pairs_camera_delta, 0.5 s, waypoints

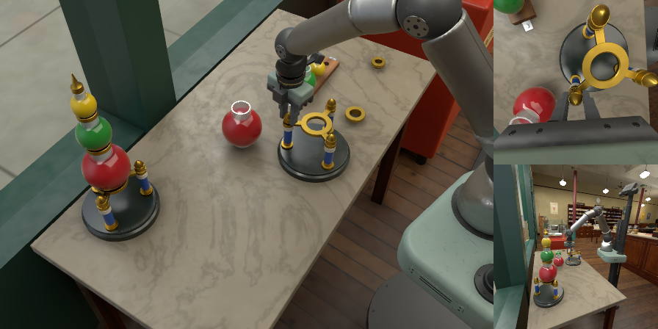R 106 -122 1325, 3 64 77, 69 54 -48, 24. Base. Camera 1085, -3 -64 -77

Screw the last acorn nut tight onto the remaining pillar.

position x=+0 y=+2 z=+1 rotation rx=+1.6 ry=+36.4 rz=+44.0 grip=-24 | base forward=+0 left=+0 turn_left=+0.0
